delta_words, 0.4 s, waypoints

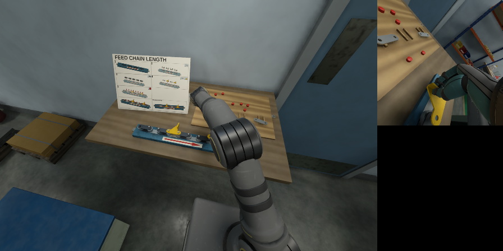R 147 567 438, -1 100 -3, 97 0 -25, 0, tips 12 33 104, 20 44 105, 6 44 105. Base. Head 13 50. Camera 1504, 0 77 64, 100 0 0

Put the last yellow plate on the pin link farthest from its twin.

R left 1 down 1 near 1 ccw 1 tipleft 1t501514495i499494498m499492496
